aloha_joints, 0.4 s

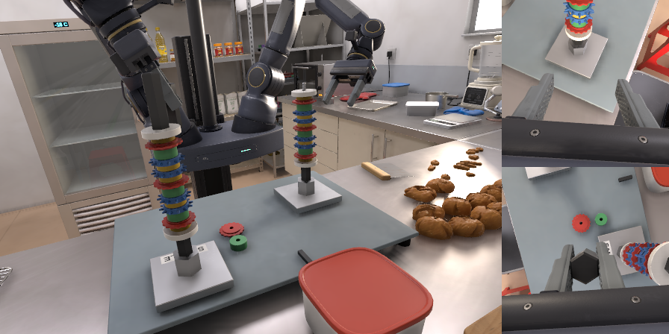R joints -1 25 0 76 5 75 99, 526 -189 1137, 8 42 -90, 99 -17 0, 23. L joints 32 9 2 110 30 63 63, 395 269 1060, 24 -67 -71, -94 -34 0, 67. Torso joints 552. Base. Camera 1092 -259 1213, -88 32 -36, 37 92 -8
[0.561, 0.151, 0.035, 1.928, 0.524, 1.104, 1.094, 0.61, -0.009, 0.429, 0.004, 1.326, 0.084, 1.309, 1.721, 0.21, 0.552, 0.000, 0.000, 0.000]

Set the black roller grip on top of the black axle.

[0.561, 0.151, 0.035, 1.929, 0.525, 1.104, 1.093, 0.61, -0.183, 0.493, 0.073, 1.263, 0.056, 1.379, 1.775, 0.14, 0.552, 0.000, 0.000, 0.000]
